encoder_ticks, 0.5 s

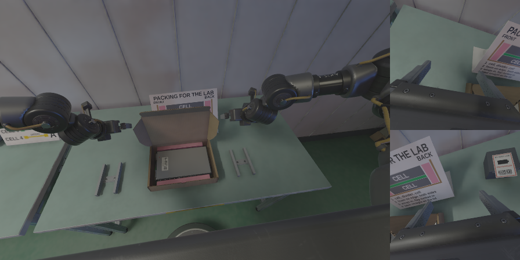R joints 98 43 -115 121 -53 -43 -21, 575 -255 213, 65 6 -75, 2 -100 -6, 110. L joints 99 47 -118 122 -49 -43 -24, 572 279 213, 66 -5 -75, 0 -100 7, 110. Torso joints 863. Camera 124 -10 703, 62 -8 -78, -13 -99 0
3160,2537,739,3427,1444,1555,1804,110,3179,2577,708,3434,1485,1563,1775,110,863

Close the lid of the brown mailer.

3152,2447,754,3391,1401,1543,1878,110,3170,2486,724,3405,1439,1545,1859,110,863
